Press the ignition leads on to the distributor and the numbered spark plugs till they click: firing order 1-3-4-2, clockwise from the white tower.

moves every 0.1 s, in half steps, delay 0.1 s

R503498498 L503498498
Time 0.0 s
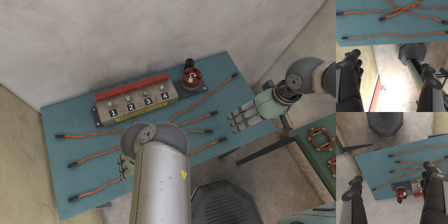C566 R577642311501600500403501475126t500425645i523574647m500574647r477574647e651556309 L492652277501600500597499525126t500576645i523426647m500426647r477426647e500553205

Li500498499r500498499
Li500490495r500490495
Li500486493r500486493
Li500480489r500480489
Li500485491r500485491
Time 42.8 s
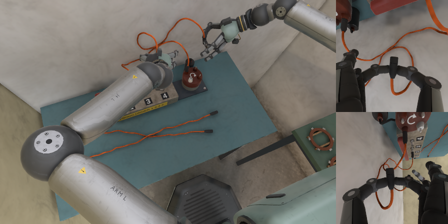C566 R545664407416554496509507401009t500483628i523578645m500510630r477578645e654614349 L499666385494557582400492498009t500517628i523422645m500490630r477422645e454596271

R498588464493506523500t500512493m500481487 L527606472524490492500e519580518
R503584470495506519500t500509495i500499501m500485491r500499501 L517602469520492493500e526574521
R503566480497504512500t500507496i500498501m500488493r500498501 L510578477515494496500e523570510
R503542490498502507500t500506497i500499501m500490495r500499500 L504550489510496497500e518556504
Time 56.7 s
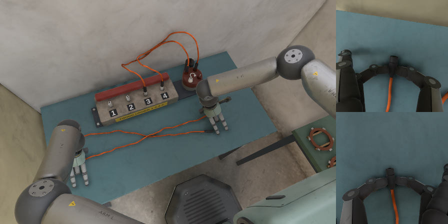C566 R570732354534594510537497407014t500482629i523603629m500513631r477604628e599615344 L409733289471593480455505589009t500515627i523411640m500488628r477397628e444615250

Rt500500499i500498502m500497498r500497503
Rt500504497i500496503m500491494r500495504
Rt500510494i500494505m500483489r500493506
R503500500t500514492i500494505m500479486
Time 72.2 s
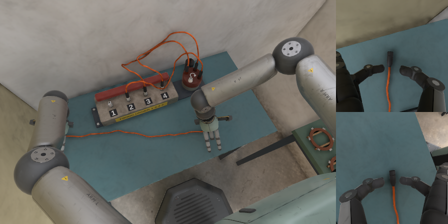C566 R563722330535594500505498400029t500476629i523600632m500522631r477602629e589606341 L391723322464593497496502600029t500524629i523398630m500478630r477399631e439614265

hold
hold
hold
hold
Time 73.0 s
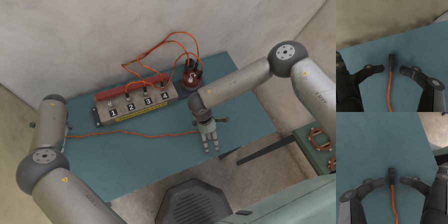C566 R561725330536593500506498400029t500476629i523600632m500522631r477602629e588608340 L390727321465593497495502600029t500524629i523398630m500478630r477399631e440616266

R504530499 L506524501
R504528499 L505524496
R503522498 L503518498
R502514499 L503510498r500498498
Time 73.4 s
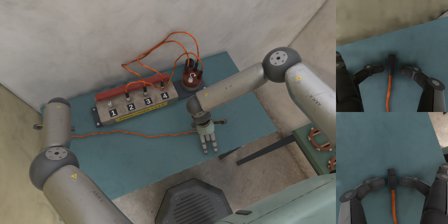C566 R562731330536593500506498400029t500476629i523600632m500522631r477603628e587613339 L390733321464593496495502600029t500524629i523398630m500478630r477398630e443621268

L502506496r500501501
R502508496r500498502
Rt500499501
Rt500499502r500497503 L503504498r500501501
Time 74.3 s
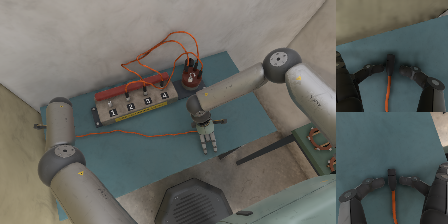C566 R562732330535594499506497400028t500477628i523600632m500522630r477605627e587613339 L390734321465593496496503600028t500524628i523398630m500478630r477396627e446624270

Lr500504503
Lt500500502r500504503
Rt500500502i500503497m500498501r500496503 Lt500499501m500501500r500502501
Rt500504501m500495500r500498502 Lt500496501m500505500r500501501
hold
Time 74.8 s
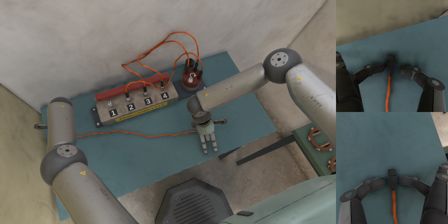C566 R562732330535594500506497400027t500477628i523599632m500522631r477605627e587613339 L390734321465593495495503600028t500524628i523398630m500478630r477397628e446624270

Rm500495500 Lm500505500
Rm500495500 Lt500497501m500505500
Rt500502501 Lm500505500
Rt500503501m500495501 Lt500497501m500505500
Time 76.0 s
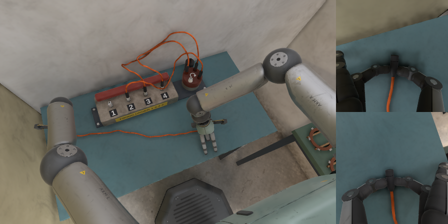C566 R562732330535594499506497400010t500483627i523596635m500510629r477605627e587613339 L390734321465593495495503600009t500517627i523402633m500490629r477395627e446624270

Ri500494504 Li500506505r500509507
Li500507504m500521487r500510509
R502502496i500494504m500479487r500493506 L503508498i500505504m500521486r500510509
R502484496507504502500 L503492498509498498500i500505503
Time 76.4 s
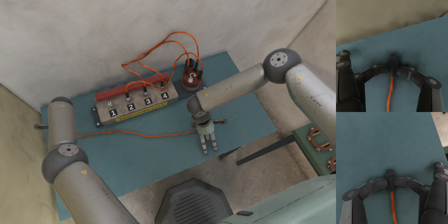C566 R562732330535594499506497400009t500483627i523590639m500510629r477604627e587613339 L390734321465593494495505600009t500517628i523411639m500490630r477398630e447624271

R502458499510510507500 L504468499514494495500i500506503
R499426506516516511500m500479486r500494505 L508434501517488489500i500504502r500510507
R499404511519520515500t500510495m500483490r500494505e542428518 L513408500516486485500t500489494i500504502m500519487r500507505
R498398517519522518500t500506497i500498501m500489494r500494505 L518398504518484484500t500491495i500505502m500516490
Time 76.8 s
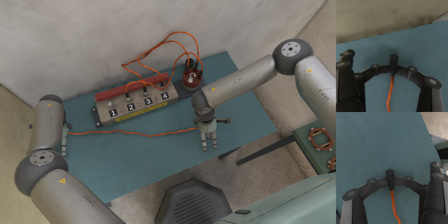C566 R561721331529595504497505400009t500484628i523585642m500510630r477597633e592607341 L391724321471596499489498599009t500516628i523416642m500490630r477410639e439617265

R494400522518524517500t500505498i500499500m500490495r500493505 L520398507517482482500t500489494m500518488
R492404526518526517500r500493504e527424499 L522402509514482482500t500488493m500520486
R491404527519526515500t500506497i500499500r500493504e524412495 L522404509514482482500t500487492i500503501m500521485
R489404526519526515500i500497501r500493504e527422492 L520404507515482481500t500487493
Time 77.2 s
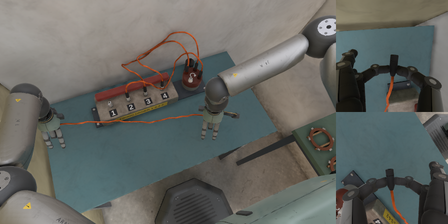C566 R559699336518597514477518404010t500483629i523584643m500510630r477589639e602590344 L395703324483598507476489596009t500517628i523421644m500490630r477413642e431604254

R488404524518526517500i500496502r500493504e525424486 L520404507515480481500
R492402526518526517500e521416479 L522402506514480482500
R492404526518524517500i500496502r500494503e519424475 L523402507514482482500t500488494m500519488
R491406527518524517500e517428472 L523404507514482482500t500492496i500502501m500514492r500499499
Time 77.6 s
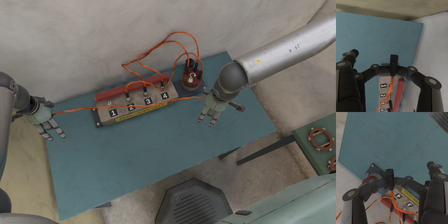C566 R556678342510596525456527414010t500483629i523580644m500510630r477582643e607571340 L399682326495598517460483590009t500516628i523423645m500490630r477413642e427595246

R489408531521526517500e513428467 L523406510514482482500t500494497m500511494
R485418539521524517500e509446473 L527410515515482481500t500495498i500501501m500510495e498470484
R479432549521522517500e507468482 L534420522519484478500i500499500r500496498e499472483
R476444564522522519500e500484490 L540432532520484477500t500494497e497484487
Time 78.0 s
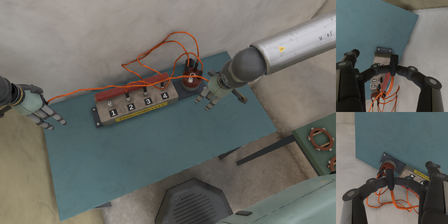C566 R552659351504592538438532428010t500483629i523578645m500510630r477579644e611557334 L404662329506596528445479581010t500517628i523424646m500490630r477417643e426589240

R472456575522520519500e492494496 L545448539520486477500
R468462580523518517500e484500499 L547456545520486477500
R468466580525518519500t500507496m500489494r500499501e480504500 L548460546521486479500
R468466580525520519500t500509495m500487492e476506501 L550460545521488479500
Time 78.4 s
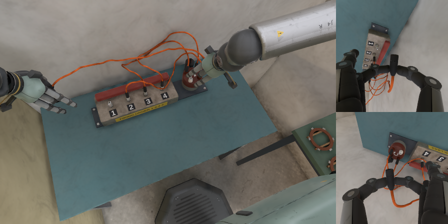C566 R545649368499585553424533445010t500483629i523578645m500510630r477579645e610554332 L414650339517588544432479571010t500517629i523423646m500490630r477412641e425587236

R467466578525520519500t500510494m500485490e470508500 L550464542522488476500t500493496m500511494
R470472573526518521500t500511493m500483489 L552476541522488476500m500510494r500501500
R474484565526518521500t500513492m500481487 L553498540522488476500m500511494
R482506552525518519500t500514492m500479486 L555526539522490476500r500501501
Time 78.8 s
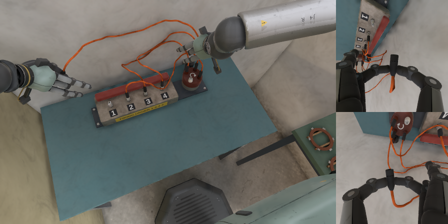C566 R538643385496573568412530463010t500483628i523578645m500510630r477578645e605555332 L425644349527576559423481560010t500517628i523423646m500490630r477413641e424591233

R487530535526516521500 L555554536522492476500t500492495m500513492r500504502
R492552519525514523500t500515491m500478485 L554570531522494476500t500490494m500515490r500504502
R496566508525514523500e451554512 L553578527520492477500t500489494m500517489r500499499
R502574499524516522500t500513492m500479487r500499500 L549582518519492478500t500488493m500519488
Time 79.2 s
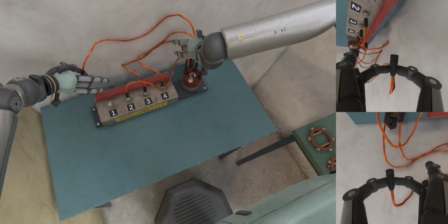C566 R534651393495559581404520480009t500484628i523578645m500510630r477578645e598563335 L436656357536561571416488553010t500517628i523423646m500490630r477419645e422602230

R504578489524516522500t500514492 L544588504519492478500t500486492m500521486
R510584480521518521500m500477485 L534592489518490481500
R511590471520520520500e424604493 L529596478515488483500t500485492m500522486
R511594469519518518500r500501500e412596474 L522594476513490485500
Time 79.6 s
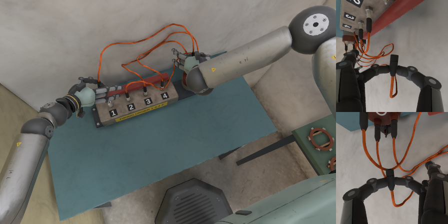C566 R535669391499544590400507495009t500484628i523578645m500510630r477577646e585579336 L445676358538545580411495545009t500517628i523423646m500490630r477416643e423616226

R513594470515514516500e407580458 L517590479510492487500t500489494m500518489
R508572481511510511500e430564461 L510570487507494492500t500492496i500502501m500513493r500497498
R506546491506506505500e461546475 L508546494504496495500t500494497i500501500m500511494r500496498
R506522495502504503500t500513492m500479487r500499500 L506520498
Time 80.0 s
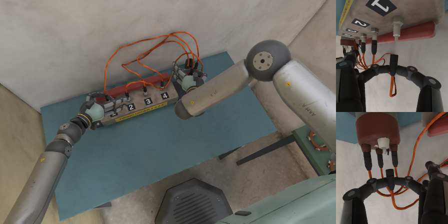C566 R536686386503534594400498505009t500484628i523578645m500510630r477578645e567597329 L447693354537537585408500540009t500517628i523424646m500489631r477416643e426627224

Rt500510495i500498500m500485492 Lt500493496i500499499
Rt500507497m500489495r500498500 L503496500501500502500
Ri500499500r500499500
Ri500501500r500501500
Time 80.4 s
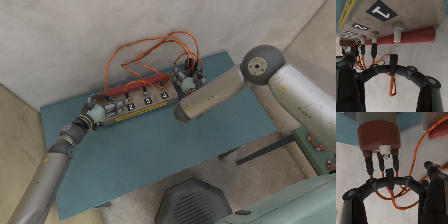C566 R537688386504534594400497506010t500483629i523575646m500511631r477576646e565600328 L448695354537536586408501539010t500517629i523423645m500489631r477412641e426629225

Rm500488493
R504500499t500510495i500502500m500485491 L502500499502500499500t500491495i500499500m500515492
R507504502503500500500t500510494m500484490 L500504500508500497500t500490495m500516491
R507508502e492510493 L498506501508500497500
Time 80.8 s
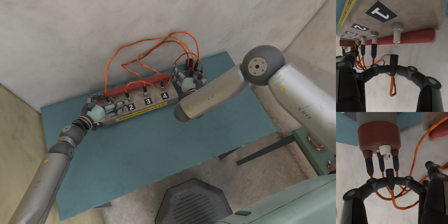C566 R537688386504533594400497506010t500483629i523578645m500511631r477578645e565600328 L447695354537535586408501539010t500517629i523422645m500489631r477412641e427629225

R504510499e494510495 L498506501
R503510498 L501504502502500499500
R506510498i500501499 L504508499
R504508499 L502504499
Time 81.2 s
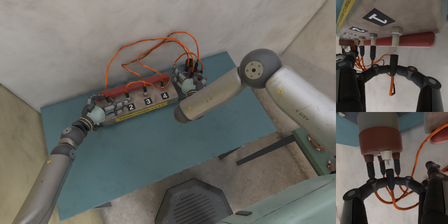C566 R537691387504533594400497506010t500483629i523578646m500510631r477577646e564602327 L447697355538532587408502539009t500517629i523422645m500490631r477412641e428631226

R503510498 L503508498
R502508496i500499500 L503510498
R502506499 L502508499
R502506499e505512504 L503508498
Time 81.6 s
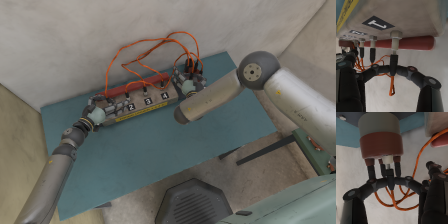C566 R538693386504533594400497506010t500483629i523578645m500510631r477577646e564604327 L447699355538532587408501539009t500517629i523422645m500490631r477412641e428632226

R502506499t500511494m500483490e508516504 L503512498t500488493m500518489
R502508499t500513492m500480486e508516504 L503514498t500486492m500521486
R502510499500500500500t500515491m500477484 L503516498t500484490m500524483
R500512497t500517489m500475481 L503518498t500483489m500526480
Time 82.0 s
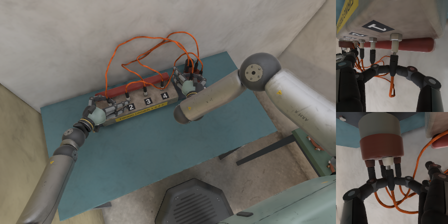C566 R538694387504532595400497506009t500483629i523577645m500510631r477577646e566606328 L447700355538531587408501539009t500516628i523422645m500490630r477412641e429633227

R499512498t500518488m500473479 L503522498t500481487m500529477
R499514498t500520486m500471476 L502524496m500530476
R499516498e503516500 L502528496
R499516498e508518504 L504526495
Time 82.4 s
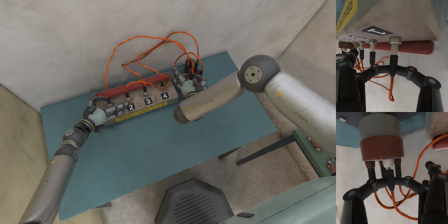C566 R538694387505531595400497506009t500484628i523577645m500510630r477577646e566607328 L447701355538531587408501539009t500516628i523422645m500490630r477412641e429634228

R499518498t500520487m500471476e507518502 L502530493
R499522498e503516500 L504532495
Re502516499 L502534493
R499522498 L502536493
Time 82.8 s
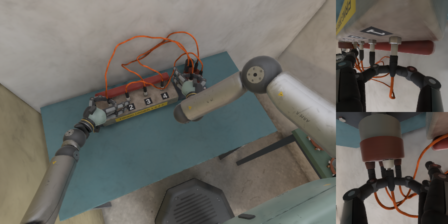C566 R538695387504531595400497505009t500484628i523577645m500510630r477577646e567609329 L447702355537530588408500539008t500516628i523422645m500490630r477412641e430635229

hold
hold
hold
hold
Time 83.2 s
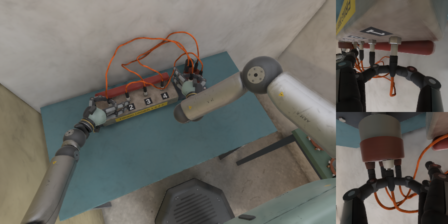C566 R538695387504531595400497506009t500484628i523577645m500510630r477577646e567609329 L447702355538530588408500539008t500516628i523422645m500489630r477412641e430635229

hold
hold
hold
hold
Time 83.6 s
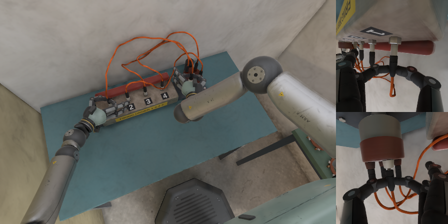C566 R538695387504531595400497505009t500484628i523577645m500510630r477577646e567609329 L447702355538530588408500539008t500516628i523422645m500489630r477412641e430635229

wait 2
R499522496t500520486m500470474
R500522493
Rm500469474e490512490
R500524493
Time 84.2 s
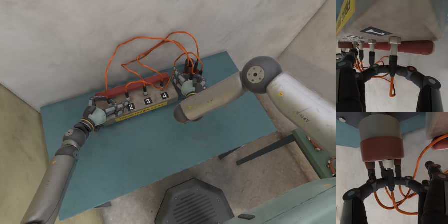C566 R538695387504531595400497505009t500484628i523577645m500510630r477577646e567610329 L447702355538530588408500539008t500516627i523422645m500489630r477412641e430635229

R500526493
R498528494
hold
hold
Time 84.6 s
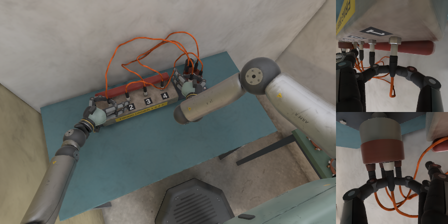C566 R538696387504531595400497506009t500484628i523577645m500510630r477577646e566610328 L447702355538530588408500539008t500515627i523422645m500489630r477412641e430635229

hold
hold
L504534492
R499512496 L504524495
R499504496 L504514495
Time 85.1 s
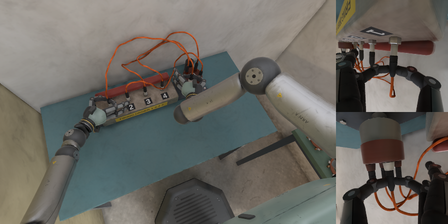C566 R538696387504531595400497506009t500484628i523577645m500510630r477577646e566610328 L447702355537531588408500539008t500516627i523422645m500489630r477412641e430635229

R500498497 L503504498
R500492500e494492495 L503496498
R500488500 L503492498
L503492498
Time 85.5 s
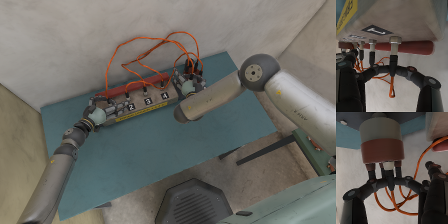C566 R538695387504533594400497506008t500484628i523577645m500510630r477577646e567608329 L447701355538532587408502539008t500516628i523422645m500489630r477412641e429634227

R502492499 L503494498t500484490i500502501m500526480
R500494497 L503498498t500485491m500526481
R500496497 Lt500483489i500501500m500528478
Lt500481487m500530475
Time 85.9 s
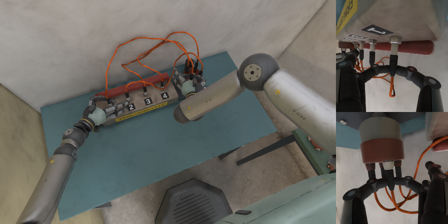C566 R538695387504532594400497506008t500484628i523577645m500510630r477577646e566608328 L447701355538532587408502539008t500516628i523423646m500489630r477412641e429634227

Lt500483489m500528478
Lt500481487i500499500m500530475
R503498498
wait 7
Rt500520486m500470475 Lt500482488m500529477
Rt500510494m500483490 Lt500491495m500516491
R500496497t500499500m500499500 Lt500501500m500501500
Rm500499500 L500498497m500500501
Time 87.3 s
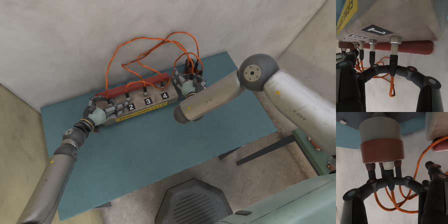C566 R538695387504532595400497506009t500483629i523577645m500510631r477577646e566608328 L447701355538532587408502539009t500516628i523423646m500489631r477412641e429634227

R500496497m500500499 Lm500500499
Rt500500499m500500499 Lt500500499m500500499
Rt500500499m500501499 Lt500501499m500500499
R502498499t500496499i500503499m500506499r500503499 Lt500505499i500497499m500495499r500498499
Rt500492499i500513493m500512499r500514492 Lt500509500i500486493m500490499r500492494
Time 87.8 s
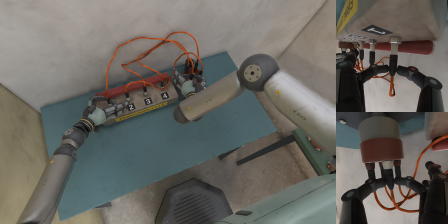C566 R537695387504532595400497506014t500480629i523577645m500512631r477578646e566608328 L447701355538532587408502539014t500518628i523423645m500487631r477412641e429634227

Rt500491500i500514492r500514492 Lt500508501i500481489m500489499r500490492
Rt500495500i500514492m500506500r500514492 L504498499t500504501i500484489m500494500
Rt500500501i500512492r500513491 Lt500500501i500490492
Rt500503500i500510492r500511492 Li500493494r500495496
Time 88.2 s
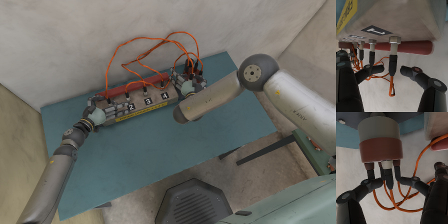C566 R537695387504532595400497506031t500473628i523593637m500522630r477593637e566608328 L447701355538532587408502539030t500525628i523405636m500477630r477407637e429634227

Ri500508494
R503498498t500502500 Lr500495496
Rr500503497 L502498496i500493494
R502498496 Li500496496
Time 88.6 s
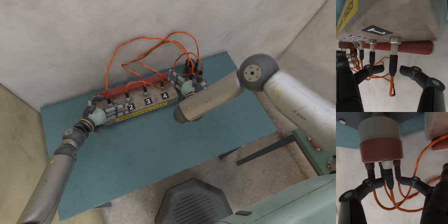C566 R537695387504532595400497506029t500476628i523602630m500522630r477600632e566608328 L447701355538532587408502539029t500524629i523402633m500477630r477405636e429634227

R504494489498498501500r500503497e495490496 L498494491500504500500i500496496r500496497
R504490479496494501500e496474501 L495488481500510500500r500496497
R504482469492490499500 L490484470501514502500i500499499r500496497
R506478458489488499500 L488482461500518500500r500496496
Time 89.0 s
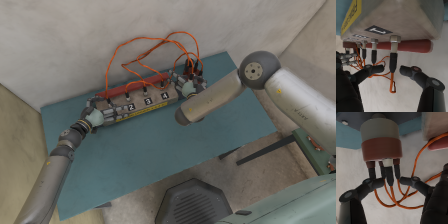C566 R537694384501535594400497502029t500476629i523602629m500522630r477600631e565605328 L446700352542532585410501544029t500524629i523398629m500477630r477402633e428633226

R508474458487488500500 L487482460500520500500r500496496
R511472461487488500500 L491484462500522500500
R512472466486488498500 L490486464500522500500
R513472467486486498500 L493488468498522501500
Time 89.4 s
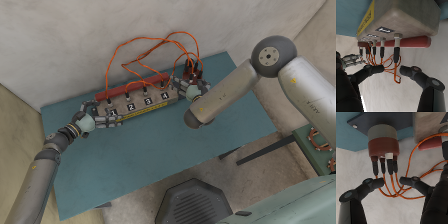C566 R538688375493544590400497493029t500476629i523602629m500522630r477600631e570595331 L443697343554532578418501557029t500524629i523398629m500477630r477398629e426628223

R514470469487486500500e534442512 L493488468498522501500
R515470471487488500500 L494486466500522500500
R515474473489490499500 L495490471500518500500
R511480479490492497500 L497492480500514500500
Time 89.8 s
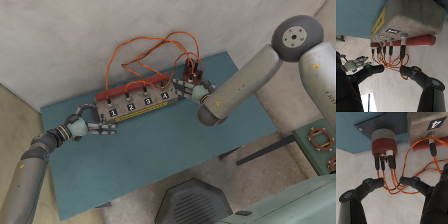C566 R541682368484552584401497483029t500476629i523602629m500522630r477600631e577583334 L441694336566532568428501569029t500524629i523398629m500477630r477398629e425625224

R507488487494494499500 L501494489500510500500
L502496496
hold
hold
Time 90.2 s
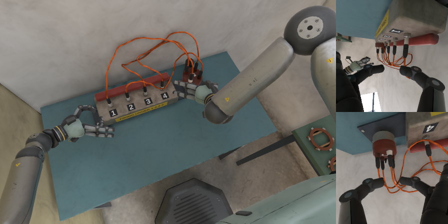C566 R541680366482555581402497480029t500476629i523602629m500522630r477600631e582578335 L440694334570532564432502573029t500524629i523398629m500477630r477398629e425624226

hold
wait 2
R505500496
hold
R503498498 L503496498
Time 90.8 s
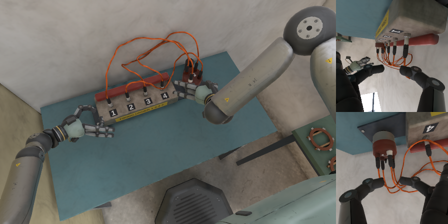C566 R542681366482555581402497480029t500476629i523602629m500522630r477600631e582578335 L440694334570532564432502573029t500524629i523398629m500477630r477398629e425624226

hold
hold
hold
hold
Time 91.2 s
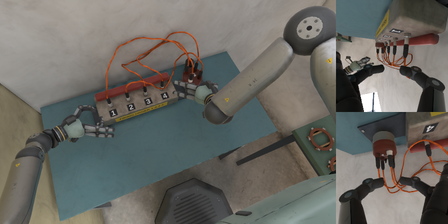C566 R542680366482555581402497480029t500476629i523602629m500522630r477600631e582578335 L440694334570532564432502573029t500524629i523398629m500477630r477398629e425624226

hold
hold
hold
hold
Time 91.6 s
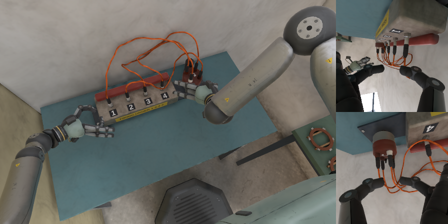C566 R542680366482555581402497480029t500476629i523602629m500522630r477600631e582578335 L440694334570532564432502573029t500524629i523398629m500477630r477398629e425624226

done
